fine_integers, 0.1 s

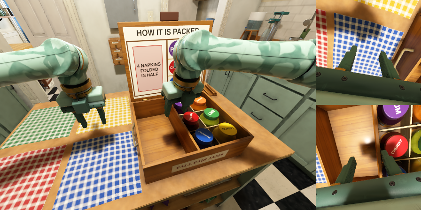R 519 -62 161, 19 8 -98, 36 -93 0, 57. L 486 218 139, 1 1 -100, 29 -96 -1, 50. Base. Head 0 38. Camera 200 0 437, 79 0 -62, 0 -100 0
51880,-6233,16100,-30340,-5685,-3102,5696,48591,21822,13868,-30981,-4595,-113,4995,0,0,0,14,6646

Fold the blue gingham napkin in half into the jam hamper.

48468,-2969,16066,-30471,-5402,-2409,5696,48663,21891,12838,-30987,-4605,-123,4756,2,20,0,40,6635
